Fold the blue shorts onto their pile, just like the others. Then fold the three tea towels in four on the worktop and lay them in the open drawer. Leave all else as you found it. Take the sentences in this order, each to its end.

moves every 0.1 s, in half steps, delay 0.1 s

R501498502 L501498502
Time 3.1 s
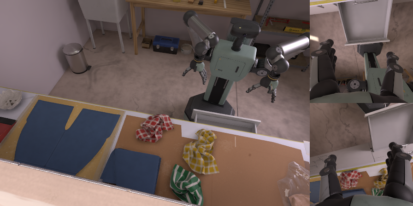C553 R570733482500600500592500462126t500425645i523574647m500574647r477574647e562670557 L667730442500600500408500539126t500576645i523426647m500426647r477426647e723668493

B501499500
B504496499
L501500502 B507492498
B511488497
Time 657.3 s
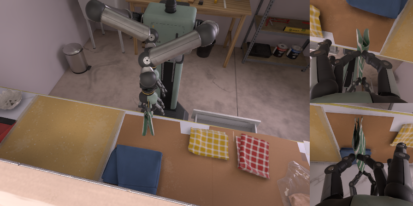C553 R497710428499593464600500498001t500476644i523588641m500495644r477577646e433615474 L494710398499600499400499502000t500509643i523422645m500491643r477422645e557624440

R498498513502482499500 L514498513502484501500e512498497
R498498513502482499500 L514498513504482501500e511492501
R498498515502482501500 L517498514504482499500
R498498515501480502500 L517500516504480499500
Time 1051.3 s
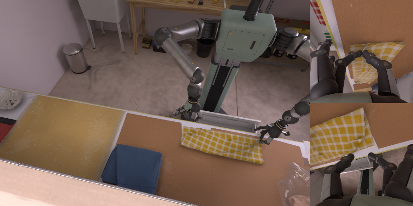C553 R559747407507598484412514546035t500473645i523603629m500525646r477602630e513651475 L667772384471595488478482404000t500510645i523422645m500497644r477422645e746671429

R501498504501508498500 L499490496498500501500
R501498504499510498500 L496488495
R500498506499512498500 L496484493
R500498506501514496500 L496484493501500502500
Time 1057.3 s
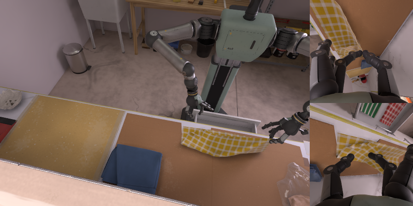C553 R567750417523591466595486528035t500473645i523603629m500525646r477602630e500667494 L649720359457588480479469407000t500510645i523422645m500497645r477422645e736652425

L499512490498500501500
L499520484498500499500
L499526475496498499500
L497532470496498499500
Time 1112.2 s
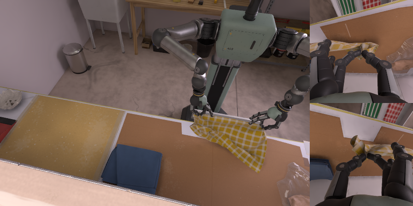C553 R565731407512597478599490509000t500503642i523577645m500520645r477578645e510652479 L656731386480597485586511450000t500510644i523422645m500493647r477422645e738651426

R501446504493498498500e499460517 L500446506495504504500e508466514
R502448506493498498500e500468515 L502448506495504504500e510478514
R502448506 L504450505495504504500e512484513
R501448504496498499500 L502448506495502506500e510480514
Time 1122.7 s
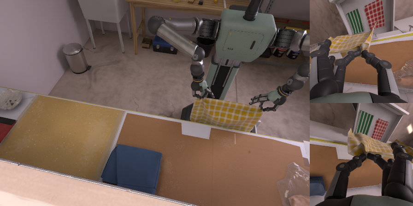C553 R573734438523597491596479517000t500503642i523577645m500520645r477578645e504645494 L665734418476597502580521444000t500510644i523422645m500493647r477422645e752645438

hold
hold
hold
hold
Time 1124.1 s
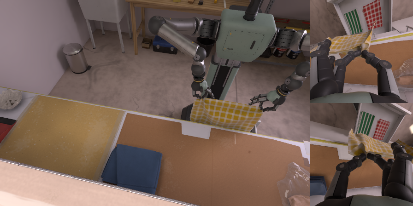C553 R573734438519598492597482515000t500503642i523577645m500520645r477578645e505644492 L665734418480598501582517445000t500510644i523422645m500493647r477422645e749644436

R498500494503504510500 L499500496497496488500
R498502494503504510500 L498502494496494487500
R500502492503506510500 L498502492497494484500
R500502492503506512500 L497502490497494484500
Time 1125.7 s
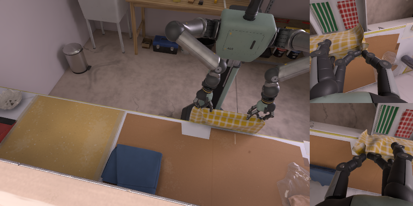C553 R570739424485599497599515500000t500504642i523577645m500520645r477578645e527636467 L661739403524596489588474461000t500509644i523422645m500493647r477422645e708631422

R489508470498502509500 L497508468495498491500e456496498
R489508468497500505500 L496506466494500495500
R488510466497500503500 L498508463
R487510462497500503500e518506484 L497510461496502499500
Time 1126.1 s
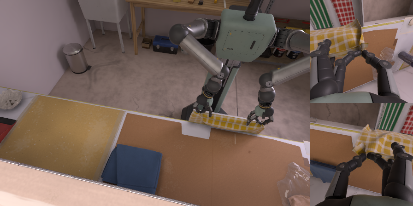C553 R569741416481598496598519499000t500504642i523577645m500521645r477578645e532638462 L659741396529595485587468463000t500509644i523422645m500493647r477422645e699631421

R486510460497500505500 L496510457495502497500
R486510458497498505500 L495508456
R486510458497498503500 L495508456496502499500
R485508456497500503500 L495510456496502499500
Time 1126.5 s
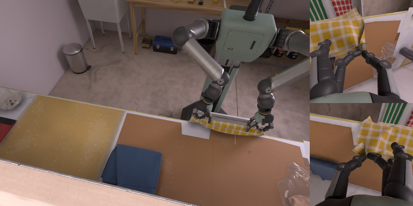C553 R566744405479598493598521500000t500504642i523577645m500521645r477578645e536640458 L657744385529594482586466463000t500509644i523422645m500493647r477422645e694635420

R484508461 L496508459
R486508467497500503500 L498506463498500499500
R487506470 L499506467495500497500
R489504476 L500504473
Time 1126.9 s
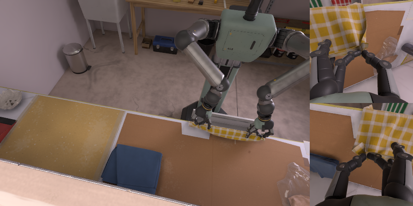C553 R565745398479597492598521499000t500504642i523577645m500521645r477578645e539642456 L655746377529594481586465463000t500509644i523422645m500493647r477422645e691637419

R491504482499500504500 L502502479
R492502488 L504502484
R492500494499500502500 L506500492
hold
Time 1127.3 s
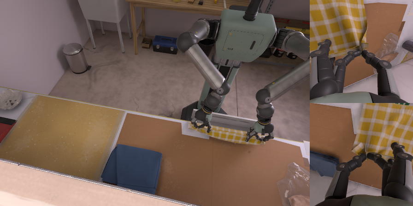C553 R564746393477597491597523499000t500504642i523577645m500521645r477578645e541643454 L654746373530593480586465463000t500509644i523422645m500493647r477422645e688639418

hold
hold
hold
R495500504
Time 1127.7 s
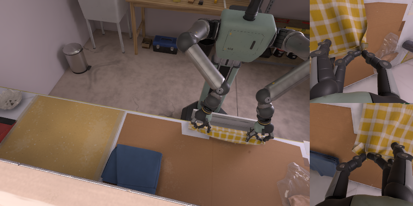C553 R564746393478597491597522499000t500504642i523577645m500521645r477578645e541643454 L654746373530593480586465463000t500509644i523422645m500493647r477422645e688639418

hold
hold
hold
hold
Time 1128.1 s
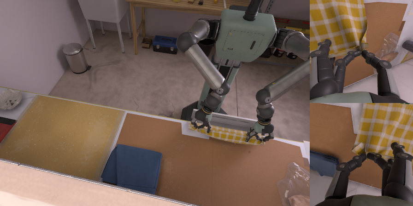C553 R564746393478597491597522499000t500504642i523577645m500521645r477578645e541643454 L654746373530593480586465463000t500509644i523422645m500493647r477422645e688639418

hold
hold
hold
hold
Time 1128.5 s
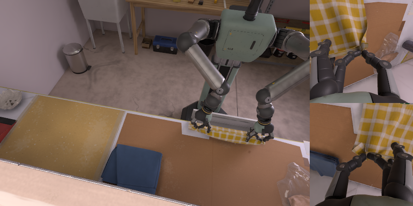C553 R564746393478597491597522499000t500504642i523577645m500521645r477578645e541643454 L654746373530593480586465463000t500509644i523422645m500493647r477422645e688639418

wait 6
R493500498 L505500494498502501500e492500500
R493500492498498501500 L503500489
R491502484496498501500 L501500483497504503500
R489502478494498502500 L501502477495504506500
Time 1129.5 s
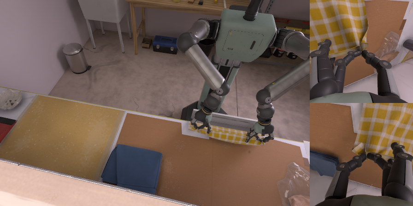C553 R563746392478597490598522500000t500504642i523577645m500521645r477578645e541643454 L654746372529593479586465463000t500509644i523422645m500493647r477422645e687639418

R490502472494496500500e508504493 L499504467496504507500e512520492
R490504465491496498500 L498504463496506507500e516528489
R489504464491496498500 L497502461494506508500e516526491
R487502464492496500500 L496502459494506508500e517524493
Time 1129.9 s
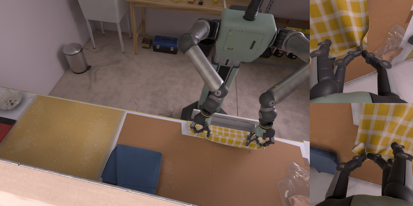C553 R562747385479597484598521501000t500504642i523577645m500520645r477577645e542644453 L652747365523594475586468460000t500509644i523422645m500493647r477422645e690642417

R487500464492496500500 L495500462494506508500e516530491
R487500464491496498500 L495500462494506508500
R487500462489496499500 L497498461492506509500
R487500462489496499500 L496498459490508509500
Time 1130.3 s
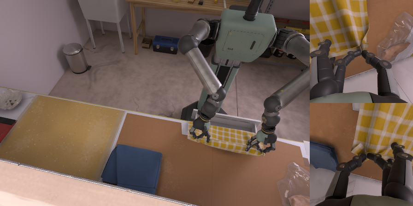C553 R560748375481596477598520503000t500504642i523577645m500520645r477577645e543647452 L650748355515594470586473458000t500509644i523422645m500493647r477422645e693647415

R487500462489496499500 L494498460490506509500
R487500464487496498500 L495498462490506509500
R487498464487496498500e489526499 L495498462490506509500
R487498464487496498500e493528496 L495498462492506509500
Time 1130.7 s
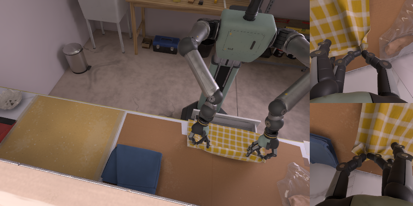C553 R558748367483594470598519504000t500504642i523577645m500520645r477577645e543649451 L648748347508593464586475456000t500509644i523422645m500493647r477422645e695648415

R485500465489496499500e499524496 L496498459490506509500e510530493
R487498464489496499500e503520495 L497498461490506509500e517538493
R490500467489496499500e503518495 L498498465492504509500e513534496
R492498473489496499500e503514495 L500496471492504507500e507526496
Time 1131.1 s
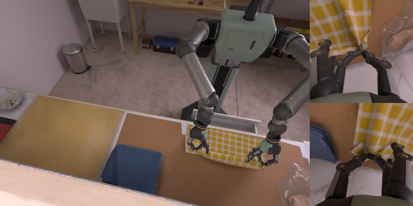C553 R556748358486591461598518505000t500504642i523577645m500520645r477577645e541654451 L646748338500591458586478453000t500509644i523422645m500493647r477422645e698655414

R492498481491498498500 L500498479e502518499
R492498488 L498496486495502504500e496508499
Le496506499
hold
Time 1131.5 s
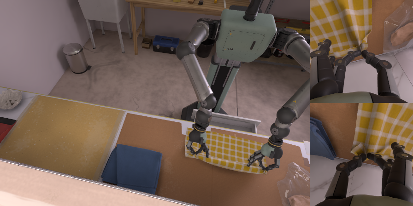C553 R555748353487589457598517506000t500504642i523577645m500520645r477577645e541655451 L645748333496589455586479453000t500509644i523422645m500493647r477422645e699656414

hold
hold
L502498501
hold
R500498508 L504498505
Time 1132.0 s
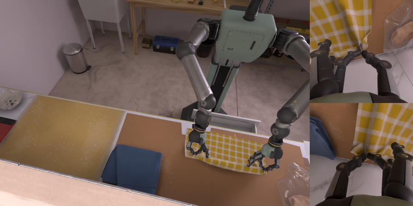C553 R555748353487589457598517506000t500504642i523577645m500520645r477577645e541655451 L645748333496589454586479453000t500509644i523422645m500493647r477422645e699656414

R501496512 L503496512502500499500
R503494518502500499500 L505494515504500501500
R504494522503500497500 L506494519504500501500
R505494526503500497500 L509494522504500501500
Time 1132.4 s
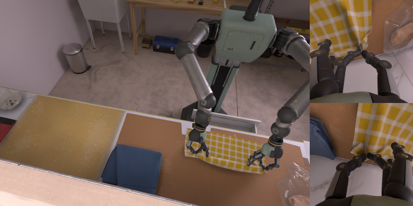C553 R555748355487590457598517506000t500504642i523577645m500520645r477577645e540654451 L645748334496590456586480452000t500509644i523422645m500493647r477422645e700656414

R507494529506500498500 L507494525504500501500
R508494533506500498500 L508494527506500500500
R509494537506500498500 L509494531507498502500
R507496540507500496500 L510496533507498502500
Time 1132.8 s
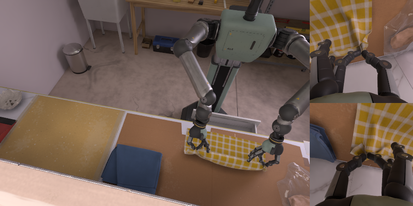C553 R557747361489591460599515507000t500504642i523577645m500520645r477577645e537652454 L647747339495591459586483451000t500509644i523422645m500493647r477422645e704654414

R507496540507500496500 L510496535509500502500
R507496538507500496500 L510496535509500502500
R509496537508500498500e497488505 L508498533509500502500
R508498535508502498500 L507498531509500502500
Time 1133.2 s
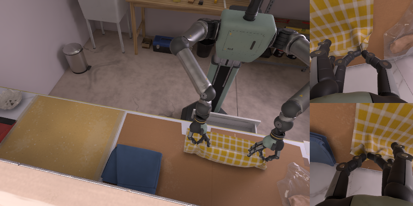C553 R558746369492593465599512508000t500504642i523577645m500520645r477577645e533650456 L648746346494593465586487451000t500509644i523422645m500493647r477422645e709653415

R508500535507500496500 L509498531509500502500
R508502533508500493500 L509502531509500502500
R505506532510502493500 L507508531511500503500
R505516532510502493500 L509516531511498503500
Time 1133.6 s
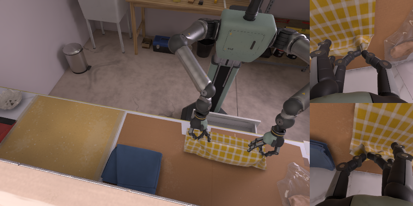C553 R560747376495595470599508508000t500504642i523577645m500520645r477577645e531649458 L650747353493595471586491450000t500509644i523422645m500493647r477422645e712653416

R507524531508500493500 L508524529511498503500e502506499
R507528529508500493500 L508528529513500502500e499512498
R507528529510502491500 L508528529511500503500e501516498
R507526529508502493500 L508528527511498503500e506520498
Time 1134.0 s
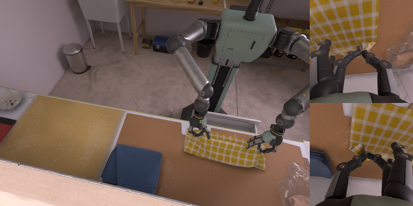C553 R562752383499597477600502508000t500504642i523577645m500520645r477577645e529651459 L652752359491597480587498450000t500509644i523422645m500493647r477422645e714655416

R507526529508502493500 L508526529511498501500
R507526529507502494500 L508524529509498502500
R506524527507502494500 L508526529507498502500
R507524529507502496500 L508524529507498502500
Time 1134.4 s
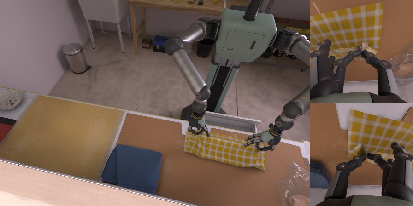C553 R563758388504599483600497506000t500504642i523577645m500520645r477577645e527655460 L653758365489599487587503452000t500509644i523422645m500493647r477422645e716658416

R507526529507502496500 L508524527509498502500
R506524527505502496500 L508524527509498502500
R507524529505502496500 L508524529506498500500
R507522529505502496500 L508520529504498499500
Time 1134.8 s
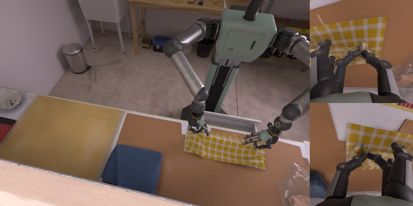C553 R565765395508599489600493504000t500504642i523577645m500520645r477577645e525659461 L655765371488599494588508454000t500509644i523422645m500493647r477422645e719662416

R507520529506500498500m500469485 L508520529506500498500
R506516527504500499500 L508516527
R505516524504502499500 L507514525504498499500
R504512520 L506510519
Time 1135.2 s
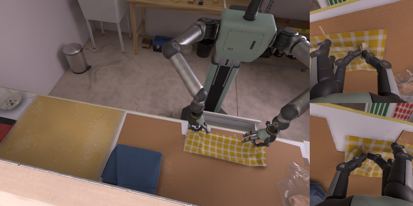C553 R566769400509599492600491503000t500504642i523577645m500520645r477577645e524661461 L656769377489599496588508454000t500509644i523422645m500493647r477422645e721664417

R505508517502500499500e503500497 L505508515502500499500
R504506513502500499500 L504506513502500499500
R503504510 L503504512502500499500
hold
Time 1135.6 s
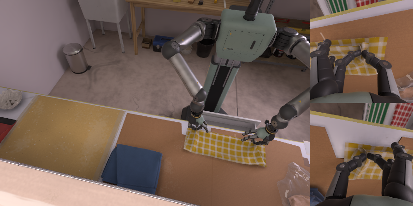C553 R567771403510599494600491502000t500504642i523577645m500520645r477577645e524662462 L657771380489599498589509455000t500509644i523422645m500493647r477422645e722665417

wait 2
L501498502
hold
R499502502502502501500 L501502504502498499500
R501506504505502503500 L501504504503498497500
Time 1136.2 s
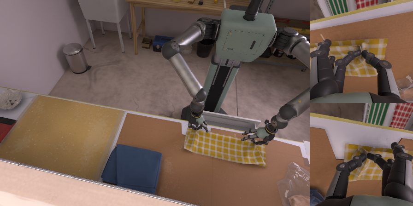C553 R567772404510599494600490502000t500504642i523577645m500520645r477577645e523662462 L657771380489599499589509455000t500509644i523422645m500493647r477422645e722666417

R501508504506502505500 L501506502503498495500
R501506504504502505500 L501506502502496493500
R501506504503504503500 L501506504500496494500
R499506504503504503500 L501506504501498496500
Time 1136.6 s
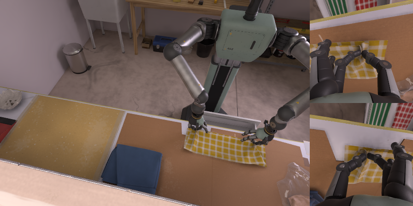C553 R567774404506600497600494500000t500504642i523577645m500520645r477577645e527663459 L657773381493600501590507458000t500509644i523422645m500493647r477422645e718666416

hold
hold
hold
Rt500516490m500469486r500501500 Lt500478488
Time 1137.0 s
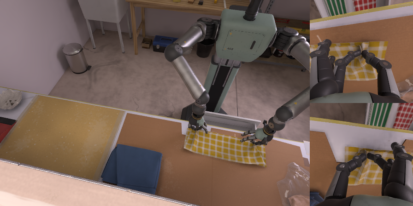C553 R567774405505600498600495499000t500504642i523577645m500520645r477577645e527663459 L658774381494600501591506458000t500509644i523422645m500493647r477422645e717667416

Rt500505496i500507497m500478491r500507497 Lt500488493i500494497m500524485r500494497
Rt500482502i500516491m500495499r500514492 Lt500507499i500485491m500498496r500483491
Rt500467503i500516491m500508501r500517490 Lt500521500i500482489m500480499r500480488
Rt500468503i500513491m500512502r500516489 Lt500523501i500484489m500476500r500484489
Rt500475501i500512491r500513490 Li500488491r500489491
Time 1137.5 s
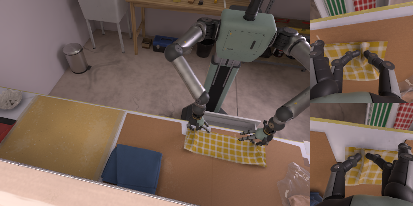C553 R567775405505600499600495499018t500485644i523592637m500521645r477592637e527663459 L658774381494600501591506458018t500519644i523407636m500484645r477406636e718667416

Rt500487500i500509493m500506501 Lt500509501m500490501r500494495
Rt500495500 Lt500503500m500497500
hold
hold
hold
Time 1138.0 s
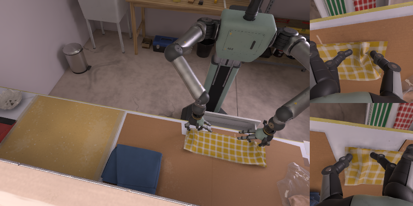C553 R567775405505600498600495499044t500468645i523603629m500530647r477602629e527663459 L658774381494600501591506458044t500531645i523398629m500470646r477398629e718667416

R499500502 L503498503
R497500503 L507498502
R495498504 L506498500
R495498504 L506498500e494496500
R495498504 L506498500
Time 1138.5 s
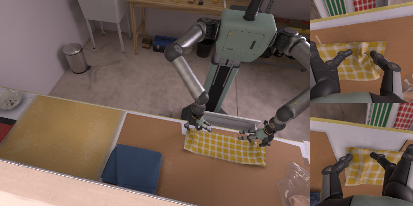C553 R566775405505600498600495499044t500468645i523603629m500530647r477602629e527663459 L659774381494600501591506458044t500531645i523398629m500470646r477398629e718667416

R495498504 L506498500
R495498504 L507498502
R495498504 L507498502
R495498504 L506498500
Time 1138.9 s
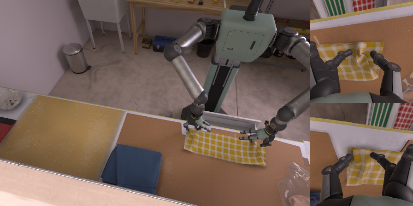C553 R565775405505600498600495499044t500468645i523603629m500530647r477602629e526663459 L660774380494600501591506458044t500531645i523398629m500470646r477398629e719666416

R495498504 L506498500
hold
hold
hold
R499484502 L501484502
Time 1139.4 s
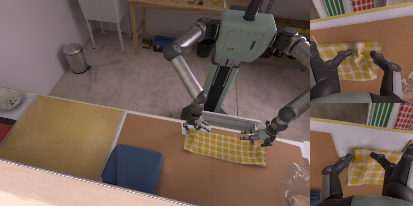C553 R564775405505600498600495499044t500468645i523603629m500530647r477602629e525663460 L661774380494600501591506458044t500531645i523398629m500470646r477398629e720666416

R499468502 L503468503
R499452502 L503452503
R498444507 L504444505
R500440508497500497500 L501440504497502503500
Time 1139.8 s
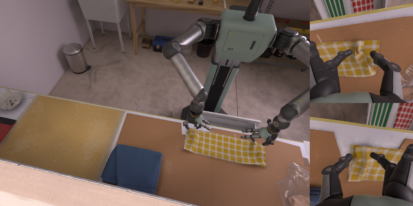C553 R564769405505600498600495499044t500468645i523603629m500530647r477602629e524660461 L662768380494600501591505458044t500531645i523398629m500470646r477398629e721663417

R500438508494500493500e480468525 L497440505495504506500
R501438510493500492500e477466530 L496440507497504505500
R501442512494500493500 L494444508497504505500
R501452510496502495500 L494454508497504505500
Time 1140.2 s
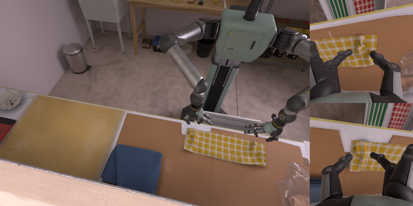C553 R564755407509599495600491499044t500468645i523603629m500530647r477602629e519653467 L661755381491600499589507456044t500531645i523398629m500470646r477398629e726656419

R502464508496502495500 L495466506497504503500e504480505
R502480506 L497480503
hold
hold
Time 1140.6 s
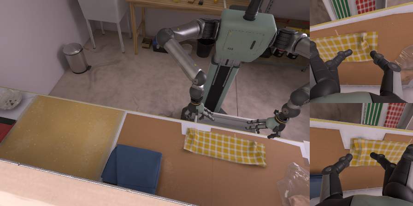C553 R564748408513599491599487499044t500468645i523603629m500530647r477602629e516650472 L660747382489599497588508453044t500531645i523398629m500470646r477398629e728652421

hold
B500501496
B502504486
B504508471
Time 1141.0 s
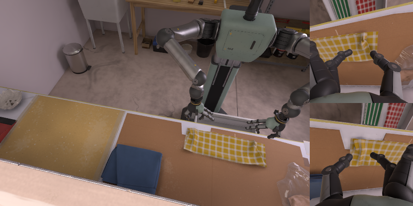C553 R564748409513599492599487498044t500468645i523603629m500530647r477602629e516650472 L660748382489599497588508453044t500531645i523398629m500470646r477398629e728652421

B506513456
B508516444
B509518437
B510519431
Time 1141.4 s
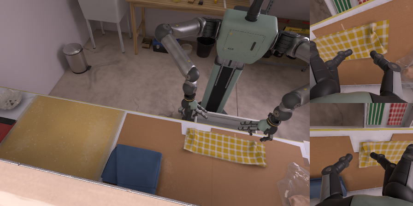C553 R554748416511599490598487486044t500468645i523603629m500530647r477602629e514650485 L645748377489599498581508443044t500531645i523398629m500470646r477398629e718652407

B510520430
B510519432
B509517438
B508514447
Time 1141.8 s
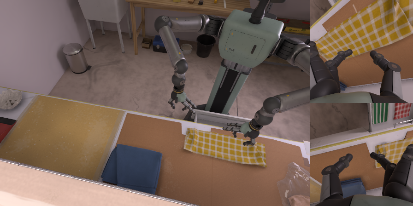C553 R539748430509599488593487466044t500468645i523603629m500530647r477602629e514650506 L620748373489599501568508427044t500531645i523398629m500470646r477398629e698652387

R501498502 B506511459
B504508472
B501504488
hold
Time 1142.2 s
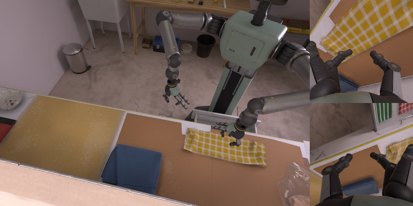C553 R531748440508599487588487454044t500468645i523603629m500530647r477602629e516650519 L604748373489599502558508419044t500531645i523398629m500470646r477398629e683652377

hold
hold
hold
hold
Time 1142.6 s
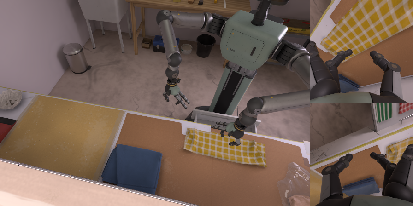C553 R531747441507599487588487454044t500468645i523603629m500530647r477602629e517650519 L604747374489599502557508419044t500531645i523398629m500470646r477398629e683652377

hold
hold
R504498501t500499500m500501500 L502498501500502500500t500502500m500499500
R508498498t500495500m500505500 L502498499500504500500t500506500m500495500
